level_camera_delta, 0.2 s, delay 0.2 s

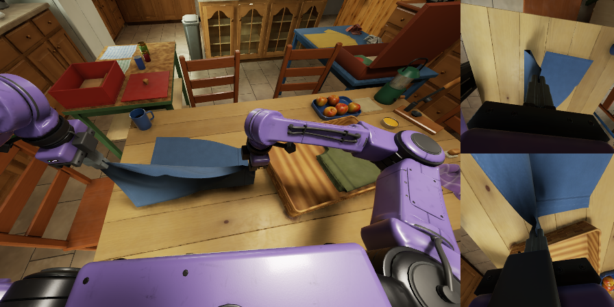R 80 472 270, 0 100 5, -10 -5 99, 3. L -351 359 214, 0 100 7, -10 -7 99, 3. Base. Camera 652, 0 82 57, 100 0 0

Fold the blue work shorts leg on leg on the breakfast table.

R498498537498500500499 L495498566500500500497 B500500500
